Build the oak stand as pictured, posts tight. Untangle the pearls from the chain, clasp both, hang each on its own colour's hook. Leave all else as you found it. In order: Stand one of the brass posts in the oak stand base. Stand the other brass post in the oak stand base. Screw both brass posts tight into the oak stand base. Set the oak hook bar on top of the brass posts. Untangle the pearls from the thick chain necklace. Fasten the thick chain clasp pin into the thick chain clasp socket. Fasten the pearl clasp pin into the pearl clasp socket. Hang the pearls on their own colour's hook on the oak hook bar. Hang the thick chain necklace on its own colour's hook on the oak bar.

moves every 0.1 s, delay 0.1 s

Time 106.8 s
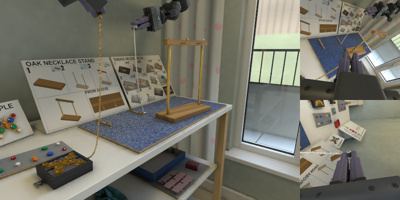C513 R485477465427536442483408464009e540397558 L472478377508534594589456508009e471382279

R513484487513507505500 L510492520504493495500
R514488486511507504500 L511493520503493495500
R513493486510506504500 L510493520503494495500
R513496485510505504500 L509492520503494495500
R513499484509504504500 L510492520503493495500
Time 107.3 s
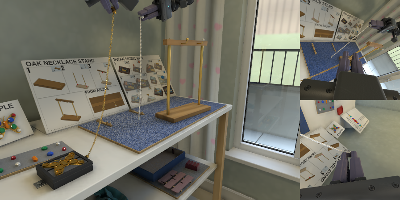C513 R492470458418540459485416447009e551401550 L477474387500528596584448515009e476387279

R514500485508504504500 L510494519504494495500
R514500485508505503500e520513474 L509495518504495495500
R513500486508505503500e516515474 L508496517504495496500
R513501485508505503500e514516474 L508498516504496496500
R513500485508504503500e515513472 L507499515504496496500
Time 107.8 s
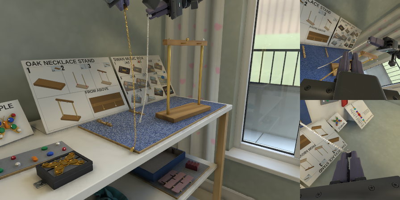C513 R500470449412540475485426435009e564411532 L483471398491521597576438520009e487396281

R513500485509504503500e517509470 L507498515504496496500
R514500486509505503500 L508499515504497496500
R514500486508505504500 L508499515504497496500
R513499485508504504500 L507499515504496495500
R513499486508504503500e516499466 L507499515504496495500
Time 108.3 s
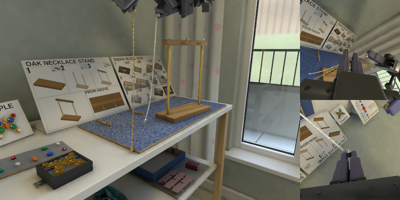C513 R507470442408538488483436425009e572414518 L487471406486514598570431520009e493403284

R514500486508505503500e516496464 L507498515504497496500
R514500486508505503500 L508498514504497496500
R513499485508504503500 L507499514504497496500
R511499487508504503500e511494466 L506499513503497497500
R509500490505503502500e510491473 L504500510502497498500
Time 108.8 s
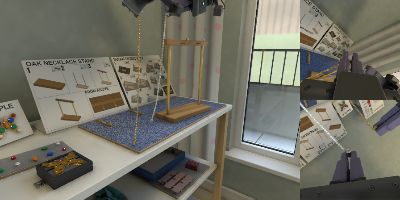C513 R515470433405533502480447417009e579413499 L491470414481508598562424519009e502410289

R506500494503502501500e507492482 L503500506502498498500
R503500498e503496492
Re501499497
L500500500
hold
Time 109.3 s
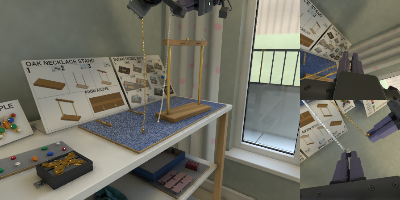C513 R517469430405530507478452415009e582410490 L492470417478506597560422518009e505412291

hold
hold
hold
hold
hold
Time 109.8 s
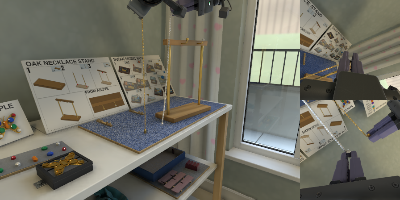C513 R517469430405530507478451415009e582410490 L492470417478506597560422518009e505412291

hold
hold
hold
hold
hold
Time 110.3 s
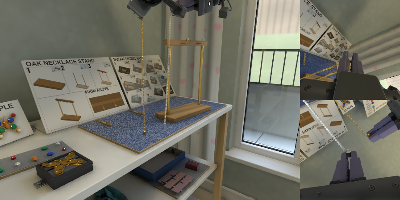C513 R517470430405530507478451415009e582410490 L492470417478506597560422518009e505412291

hold
hold
hold
hold
hold
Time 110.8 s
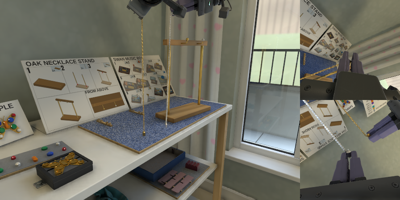C513 R517470430405530507478451415009e582410490 L492470417478506597560422518009e505412291

hold
hold
hold
hold
hold
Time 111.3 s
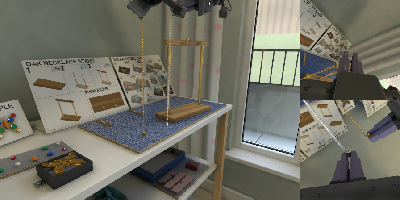C513 R517470430405530507478451415009e582410490 L492470417478506597560422518009e505412291

hold
hold
hold
L500503500
L500505500
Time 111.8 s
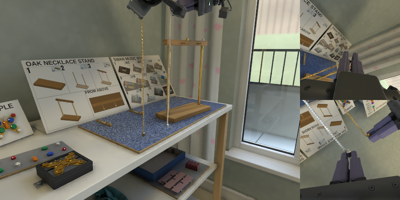C513 R517470430405530507478451415009e582410490 L492470417478506597560422518009e505412291

hold
L500501500
hold
hold
hold
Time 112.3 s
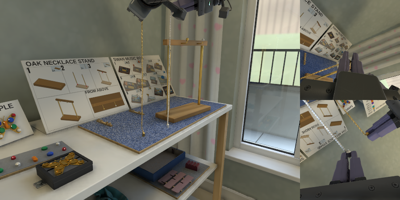C513 R517470430405530507478451415009e582410490 L492471417478506597560422518009e505413292

hold
hold
hold
hold
hold
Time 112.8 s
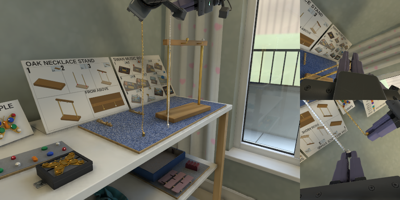C513 R517470430405530507478451415009e582410490 L492471417478506597560422518009e505413292

hold
hold
hold
hold
hold
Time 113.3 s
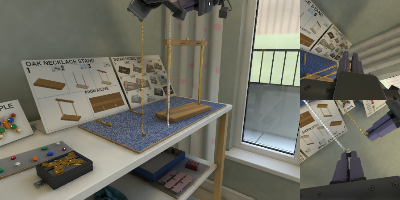C513 R517470430405530507478451415009e582410490 L492471417478506597560422518009e505413292

hold
hold
hold
hold
hold
hold
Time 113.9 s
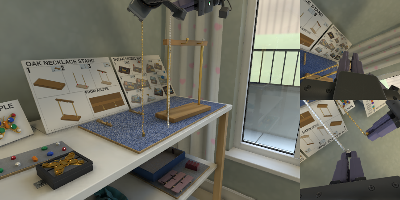C513 R517470430405530507478451415009e582410490 L492471417478506597560422518009e505413292

hold
L500498500
L500495500
L500493500
L499493500
L499495499
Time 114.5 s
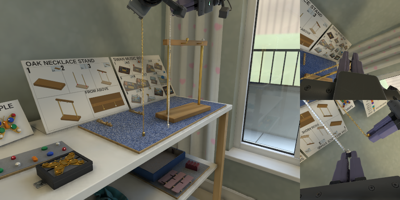C513 R517470430405530507478451415009e582410490 L492469417478506597560422518009e505412291

L499498498
R499503500 L499499497
R499507500 L498499497
R498511500 L498500497
R497515501 L498500497
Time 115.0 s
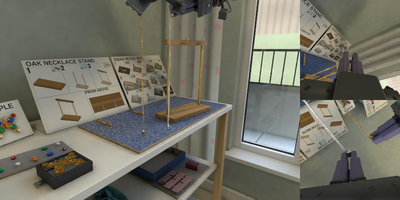C513 R517471430405530507479451415009e582410490 L492468416478506597560422518009e504411290

R494519503500500498500 L498500497
R491521506500500495500 L498500497
R487523511500500490500 L498500497
R483524515499500485500 L498500497
R481523518499500483500 L498501498
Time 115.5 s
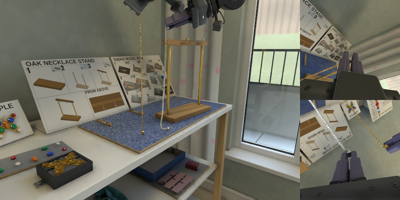C513 R513482433408538507474453415009e580414491 L491468414478506597560422518009e503410289

R480521520499500484500 L499502499
R481515521499500486500e490507526 L499504499
R481510524499499488500e485511530 L499506500
R481507526499500489500e486507529 L498510501
R481506527499500489500e489502525 L496513501
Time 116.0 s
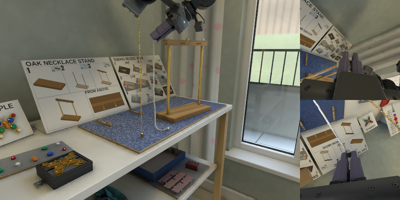C513 R502492445422562506463461416009e575417505 L490470414478506597560422518009e503410289

R481505527499500490500e490500524 L491518503499500499500
R481504527500500490500e489501523 L483522506
R482504527500500490500 L476526508499500499500
R481504527499500490500 L471526509499499498500
R482505526499500490500 L468522510498498497500
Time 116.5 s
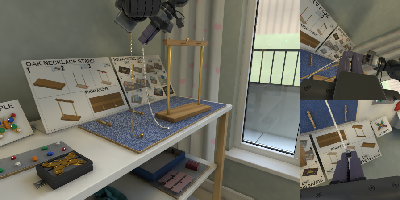C513 R492495460436577505455468417009e568418519 L483480416478507597559421519009e503418294

R483508523500500490500 L467518511497498496500
R485516512500500490500 L467512512497498495500
R488524500499500489500 L467507512497498494500
R491534486499500488500 L467505512496498494500
R492540477499500488500e491530467 L466504512496497495500e488511509
